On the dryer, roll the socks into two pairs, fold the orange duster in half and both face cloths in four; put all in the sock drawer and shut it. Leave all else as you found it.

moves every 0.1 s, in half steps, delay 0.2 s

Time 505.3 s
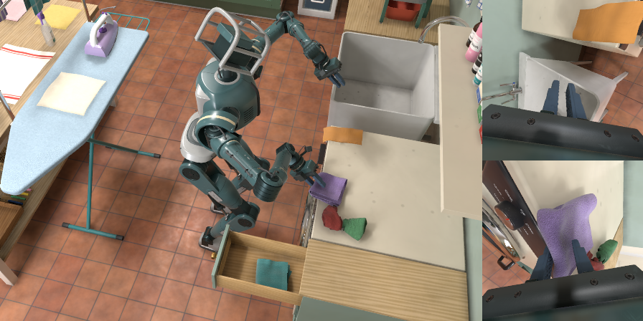C552 R581896526569564468558423473024e522829479 L609857634567572480431570520013e550832716

hold
hold
hold
hold
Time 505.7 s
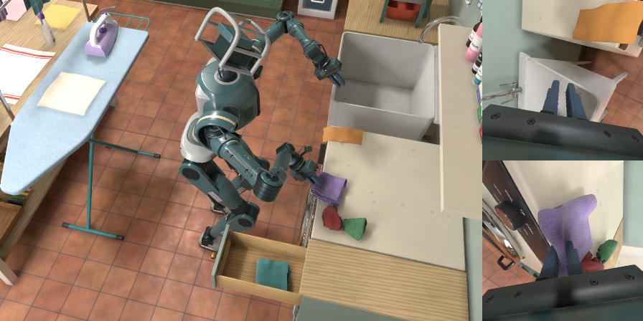C552 R582896526570564468558423473010e522829479 L609857634567572480431570520013e550832716

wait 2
R500496500
R502492502
R504484502
R508476501
R512472501
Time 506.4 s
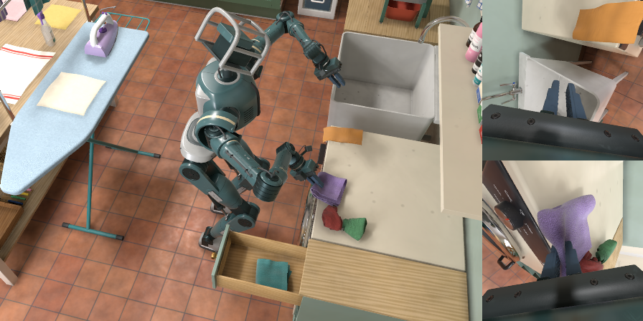C552 R582895527569565468558424473010e521828479 L609857634567572480431570520013e550832716

R514470502
R518466502498500498500
R520464502
R524462499498498496500e498474504
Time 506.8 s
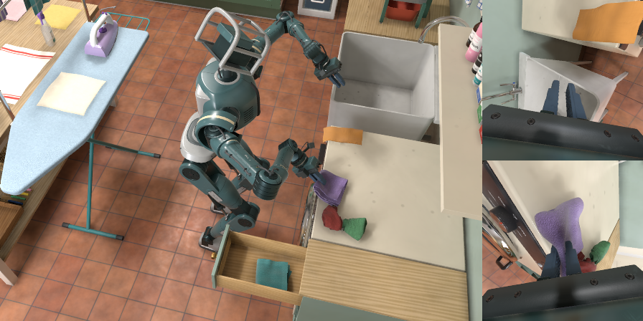C552 R584889527569564468558424473010e521825480 L609857634567572480431570520013e550832716

R526460499
R524456497500498498500
R520452496500496498500
R515446490
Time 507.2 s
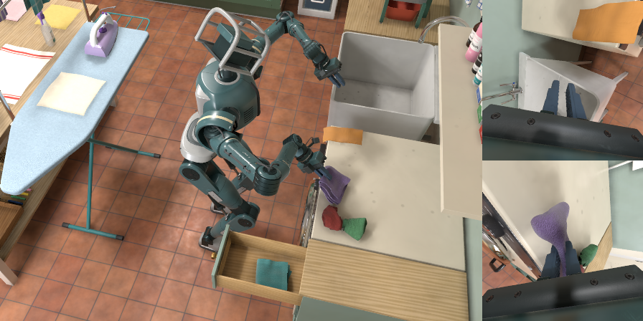C552 R589880527571563468557422474010e520819480 L609857634567572480431570520013e550833716

R512442486498496496500
R506442485
R500446480500496496500
R490454469500494498500
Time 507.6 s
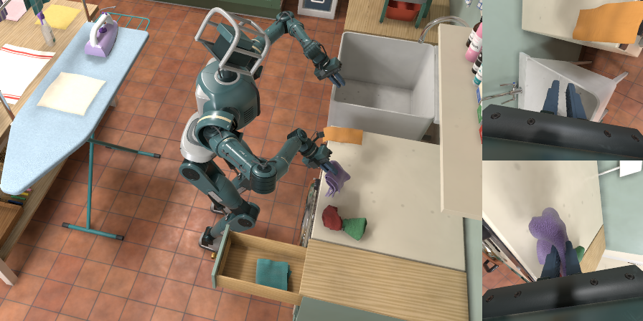C552 R592869525572562469557421476010e515815478 L609857634567572480431570520013e550833716

R478460454e432494470
R467466441500494500500
R458472434498494500500
R456482431498496500500
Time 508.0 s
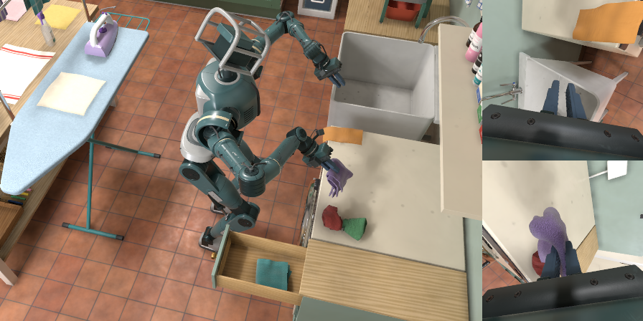C552 R589859517574561472557421478010e501815472 L609857634567572480431570520013e550833716

R454492431500496500500
R454498433500496500500
R452500433
R450500431498498498500
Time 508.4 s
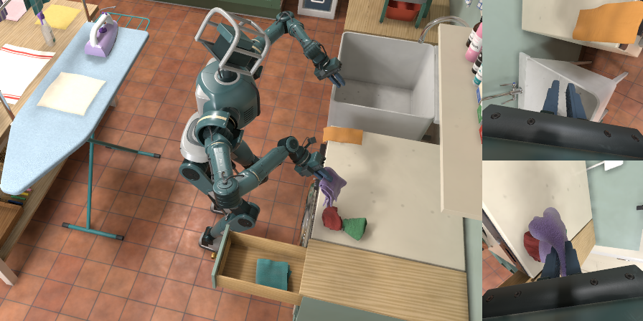C552 R579856502575562475558421480010e479825466 L609857634567572480431570520013e550833716

R445500430500496500500
R445500430500496500500
R446502432
R448502434498498500500e429564529
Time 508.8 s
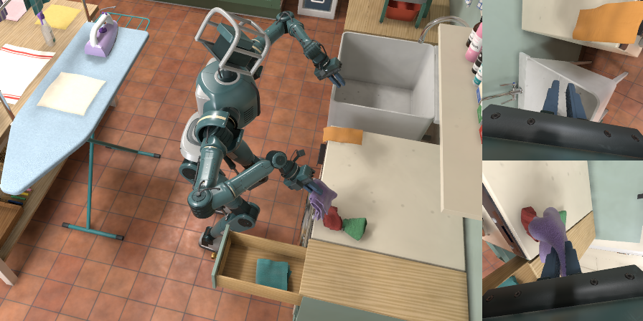C552 R568856487576561477559421481010e459839467 L609857634567572480431570520013e550833716

R448504436498496500500e439562533
R448506438e446554535
R449508440498498500500e452544534
R451512441498498500500e458538533
